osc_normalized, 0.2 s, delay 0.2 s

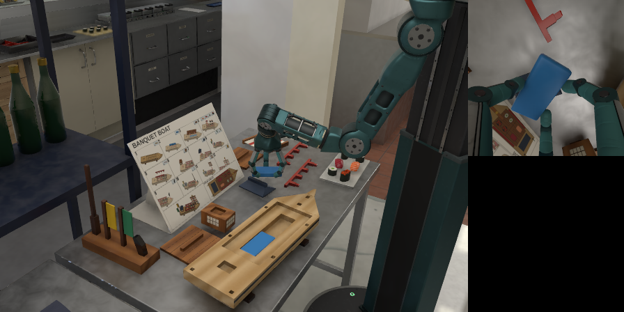R 313 -316 85, -3 1 -100, 47 88 0, 59, tips 0 -44 153, 30 18 152, -30 17 152. Base. Camera 1032 804 831, -41 -78 -46, -89 46 2

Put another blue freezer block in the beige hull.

[0.156, 0.310, 0.043, 0.020, -0.023, 0.242, 0.40, 0.000, 0.000, 0.000, 0.006, -0.007, 0.005, -0.006, -0.003, 0.000, 0.000, 0.000, 0.000]
